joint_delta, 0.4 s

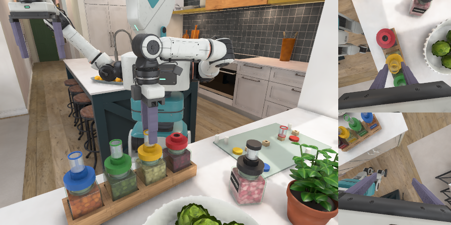R joints -5 136 35 80 -43 116 -161, 342 -376 408, 0 0 -100, 0 -100 0, 128. L joints 114 6 -101 59 -65 95 -11, 533 30 196, 0 -1 -100, 89 46 0, 46. Torso joints 389. Base. Camera 1069 119 500, -92 -5 -39, -6 100 0

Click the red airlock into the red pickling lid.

R500500500501500499500500 L532474518430514555471500 B500500500
